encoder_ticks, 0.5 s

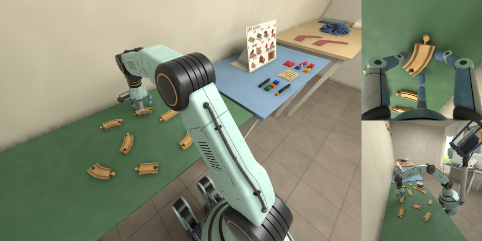R joints -2 29 65 -1 71 21, 610 21 24, 0 0 -100, 94 -33 0, 63, tips 0 -40 146, 34 20 147, -34 19 147. Torso joints 24. Base. Camera 84 163 504, 52 -40 -76, -61 -79 0
2023,2382,2792,2040,2857,2292,63,0,-40,146,34,20,147,-34,19,147,24,0,0,2048

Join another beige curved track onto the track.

2023,2386,2801,2041,2843,2292,46,0,-32,146,27,15,147,-25,14,147,24,0,0,2048
